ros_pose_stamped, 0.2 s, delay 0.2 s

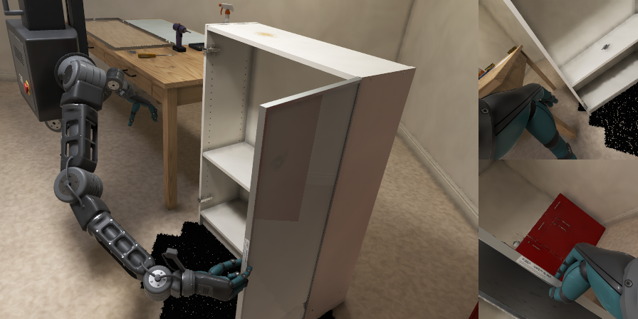R 221 -852 601, 99 13 -1, 13 -99 -1, 9, tips 15 28 124, 15 60 126, 6 43 75, -10 40 66. L 345 49 643, 0 0 -100, -100 0 0, 96, tips 15 12 123, 21 -106 124, 4 -106 125, -13 -107 122. Base. Camera -274 -1396 1321, 56 68 -48, 80 -60 8
right_pose: {position: {x: 0.2209, y: -0.8515, z: 0.6012}, orientation: {x: -0.708, y: -0.042, z: -0.703, w: 0.048}}
right_gripper: {position: 0.0087}
right_thumb: {thumb_x: 0.0150, thumb_y: 0.0280, thumb_z: 0.1244}
right_index: {index_x: 0.0155, index_y: 0.0600, index_z: 0.1260}
right_middle: {middle_x: 0.0060, middle_y: 0.0434, middle_z: 0.0747}
right_ring: {ring_x: -0.0099, ring_y: 0.0402, ring_z: 0.0660}
left_pose: {position: {x: 0.3452, y: 0.0491, z: 0.6433}, orientation: {x: 0.707, y: -0.707, z: 0.000, w: 0.000}}
left_gripper: {position: 0.0960}
left_thumb: {thumb_x: 0.0151, thumb_y: 0.0120, thumb_z: 0.1231}
left_index: {index_x: 0.0211, index_y: -0.1056, index_z: 0.1242}
left_middle: {middle_x: 0.0040, middle_y: -0.1062, middle_z: 0.1253}
left_ring: {ring_x: -0.0126, ring_y: -0.1069, ring_z: 0.1215}
base: {forward: 0.0000, left: 0.0000, turn_left: 0.000}

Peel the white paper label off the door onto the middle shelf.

right_pose: {position: {x: 0.2210, y: -0.8514, z: 0.6011}, orientation: {x: -0.708, y: -0.042, z: -0.703, w: 0.048}}
right_gripper: {position: 0.0000}
right_thumb: {thumb_x: 0.0181, thumb_y: 0.0600, thumb_z: 0.1114}
right_index: {index_x: 0.0216, index_y: 0.0291, index_z: 0.1105}
right_middle: {middle_x: 0.0060, middle_y: 0.0435, middle_z: 0.0715}
right_ring: {ring_x: -0.0099, ring_y: 0.0402, ring_z: 0.0630}
left_pose: {position: {x: 0.3452, y: 0.0491, z: 0.6434}, orientation: {x: 0.707, y: -0.707, z: 0.000, w: 0.000}}
base: {forward: -0.0002, left: 0.0000, turn_left: 0.000}
